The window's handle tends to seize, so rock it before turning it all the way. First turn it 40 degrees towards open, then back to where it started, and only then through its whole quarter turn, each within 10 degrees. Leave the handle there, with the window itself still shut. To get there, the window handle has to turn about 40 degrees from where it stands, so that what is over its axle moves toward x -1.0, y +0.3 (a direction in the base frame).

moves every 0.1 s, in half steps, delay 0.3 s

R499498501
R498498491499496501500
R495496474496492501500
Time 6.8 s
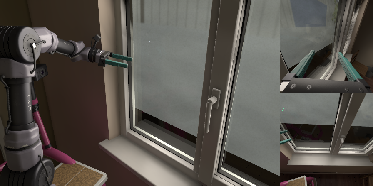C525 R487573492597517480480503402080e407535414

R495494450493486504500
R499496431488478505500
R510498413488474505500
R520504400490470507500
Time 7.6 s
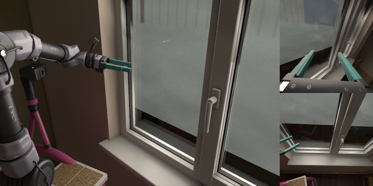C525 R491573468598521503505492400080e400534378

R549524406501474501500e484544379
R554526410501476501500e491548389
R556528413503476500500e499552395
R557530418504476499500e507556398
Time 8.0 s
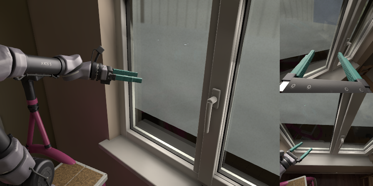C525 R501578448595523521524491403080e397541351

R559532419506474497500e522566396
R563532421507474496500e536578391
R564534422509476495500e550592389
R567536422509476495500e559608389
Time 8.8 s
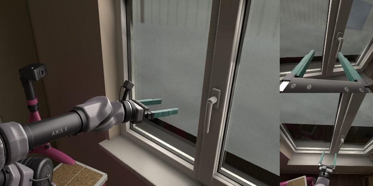C525 R527592415582515555556497417080e411574307

R550532457512482489500
R538524471509486492500
R522512485506490495500
hold
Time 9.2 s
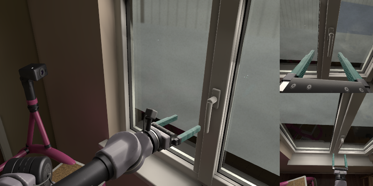C525 R540600403573503568568500427080e422600294

hold
hold
hold
R500498503
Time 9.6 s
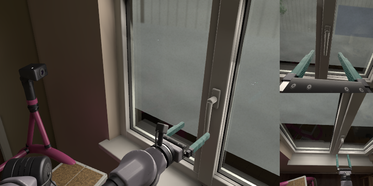C525 R543602401570500572572500430080e425606292

hold
R500494506
hold
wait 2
R508506515500500500466
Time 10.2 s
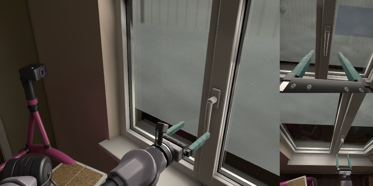C525 R543601401570500571571500430080e425606292

R521514526
R539524546e573536506
R551526559e593544513
R558526566e601544521
R558518563e596534528
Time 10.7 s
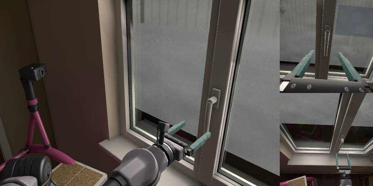C525 R545603404570500571571501430065e433609293

R549510553e577522527
R535504538499502499500e553512522
R516500521e528506513
R505498509e510502505
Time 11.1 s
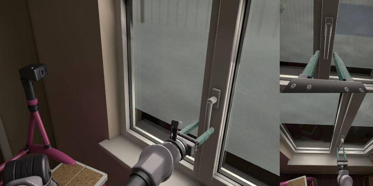C525 R557608416570500572572501430046e451616298

Re501500501
R497496503500500500460
R497496503500500500460
R498498504499500501460
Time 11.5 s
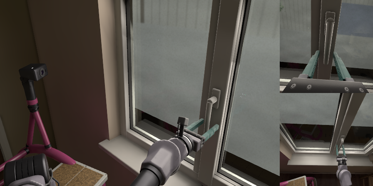C525 R561608420570500571571500430046e455617300

hold
R500498503500500500500
R499498501
hold
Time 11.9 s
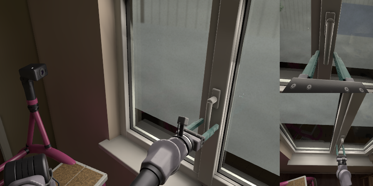C525 R561608420570500571571500430046e454616300

R497498503500500500466
hold
hold
hold
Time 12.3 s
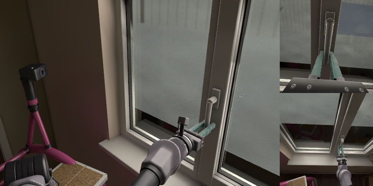C525 R561608420570500571571500430016e454616300

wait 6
R501498501496500496500
R504498499490500492500
R510496491485500487500
R516496485478500479500e494490500
R524494476473502473500e494490500
R528492472472502472500e496486501
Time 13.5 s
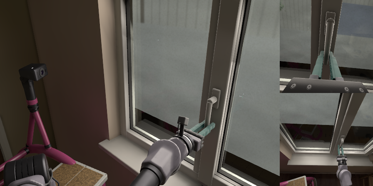C525 R561608420570500572571496430017e454615300

R530488470470504470500e494482503
R530486470470504470500e496482504
R530484470470504470500
R528480472473504470500
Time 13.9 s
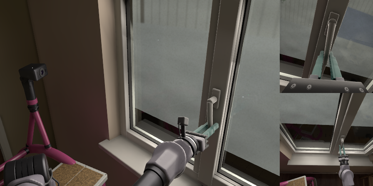C525 R564608416569500572570473433017e453613300

R528478472473504470500
R527476473473504470500
R527474476474504472500
R524474478477504475500
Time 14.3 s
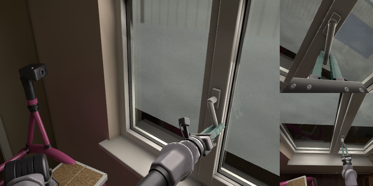C525 R567606413569501572564453439017e452610301

R519476482481504479500
R516478485488504484500
hold
R509484492496502493500
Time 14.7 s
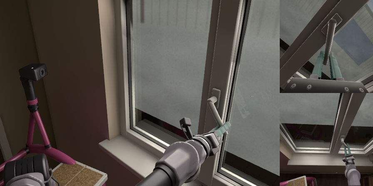C525 R571603410570501572554434449017e452605302

hold
hold
R506490497501502499500
R503494500506504503500
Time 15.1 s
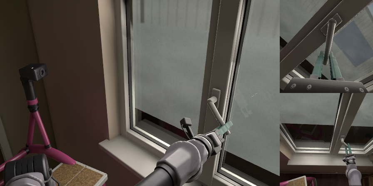C525 R571603409570501572552431450017e451604303

R498500504514502509500
R492506510518502514500
R486512518523500522500
R479518525528498531500
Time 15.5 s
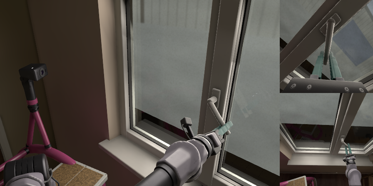C525 R571603409570501571554434448016e452604302

R475520529531498531500
R472518531531498531500
R470518533531498531500e509538492
R470514533528496531500e509538495
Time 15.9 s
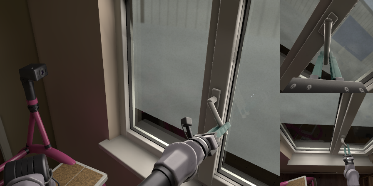C525 R569605411571499570561452437017e453610301

R469512534528496531500e512540495
R467508535530496530500e511538498
R467506535528496528500e513536499
R470504533526496525500e513534499
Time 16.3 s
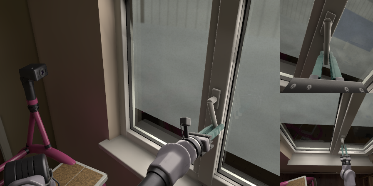C525 R565607415572500570568476430017e455618300

R475502529520496519500
R479500525515496513500
R486498518505496506500
R492498512497496497500
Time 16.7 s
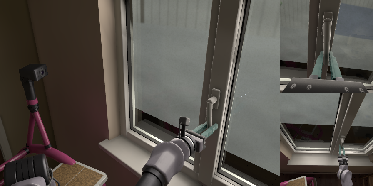C525 R562608418572500570570498428017e457625299

R500498503489496488500
R507496496482498484500
R515494487477498478500
R524492478470500470500
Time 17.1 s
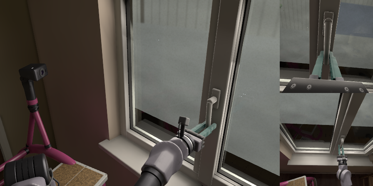C525 R562608419571500571570496429016e457624299

R530490470467502467500
R530486470467504467500
R531482469467504467500
R531480472469504469500
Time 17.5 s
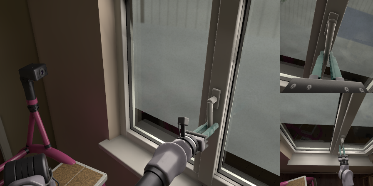C525 R564608417569500572570475433017e454616300

R531476472469504469500
R530474473469504469500
R528470474470504468500
R527468476470504468500
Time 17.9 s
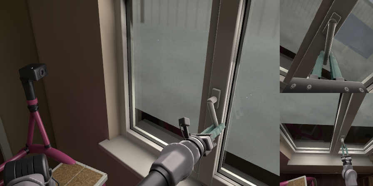C525 R568606412569501572562449441017e452609301

R525464477470504468500
R522464480470502468500
R521460481470502468500
R519460482470502468500
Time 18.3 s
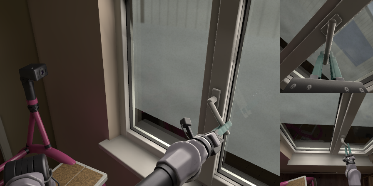C525 R572602408570501572550428452017e451603303

R519458485470502468500
R516456488470502468500
R515454489470502468500
R512454492470502468500
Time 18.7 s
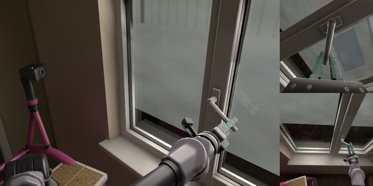C525 R574598406570501572537413466017e451600304

R510452493470502468500
R507452496470502468500
R506454497474502469500
R504456502477500472500
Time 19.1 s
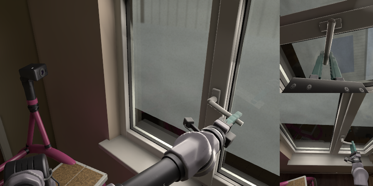C525 R577591404570502571517402486016e450595306

R503454503481500477500
R503460503485500481500
R501468504489500485500
R501470504494500487500
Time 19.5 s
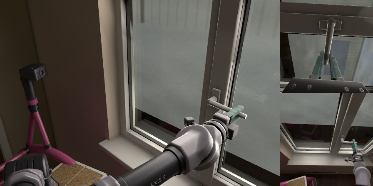C525 R577586403570501571502400500016e450592308

hold
hold
R501486504496502490515
R503492503496502490523
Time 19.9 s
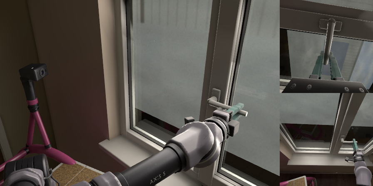C525 R577585403570502571498400505017e449591308

R501494504
hold
hold
R497498500499500499540
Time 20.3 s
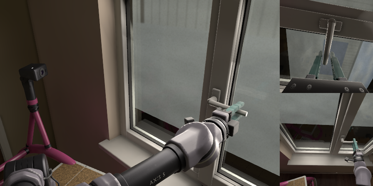C525 R577584403571500571495400505040e450592308

R489498491
R477498481
R459498464
R444498451
